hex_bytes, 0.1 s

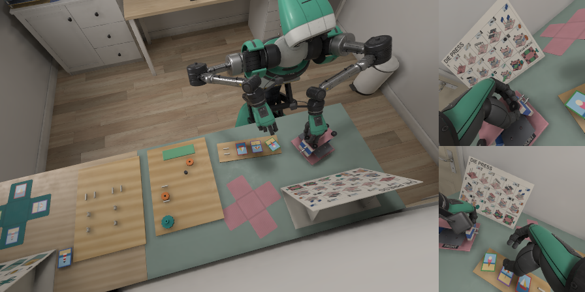R 201 809 484, 30 95 8, 25 1 -97, 31, tips 15 24 124, 24 70 126, 6 69 125, -10 41 65, -21 39 59. L 390 899 471, 1 100 0, -26 0 97, 17, tips 16 -30 124, 24 -62 125, 6 -62 125, -10 -40 63, -21 -40 57. Base. Camera 1021, -3 90 43, 100 4 0

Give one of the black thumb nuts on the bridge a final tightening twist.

800800800800800800AEA8008008008008008008008008008008008008008008008008008007FD7F8987FC480081780D80080080080C7EE8098008017EF8087FF7EF800800800
